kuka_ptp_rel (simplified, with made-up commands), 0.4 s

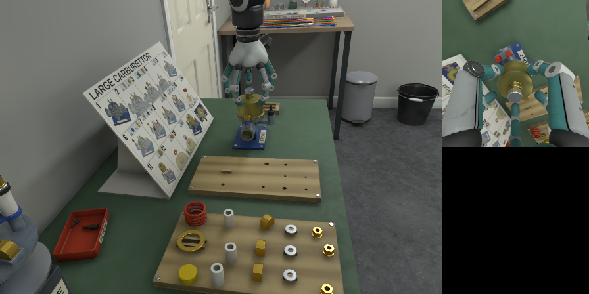R joints 16 40 83 0 57 -132, 655 -171 138, 0 0 -100, -44 90 0, 78, tips 0 -46 147, 44 -14 147, 28 38 147, -28 38 147, -44 -14 147. Torso joints 704. Base. Camera 298 615 492, 44 -74 -51, -88 -47 -7

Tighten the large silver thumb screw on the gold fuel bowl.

PTP_REL {A1 -0.02, A2 -0.64, A3 -0.15, A4 0.00, A5 0.79, A6 0.02}
GRIP(78.6)
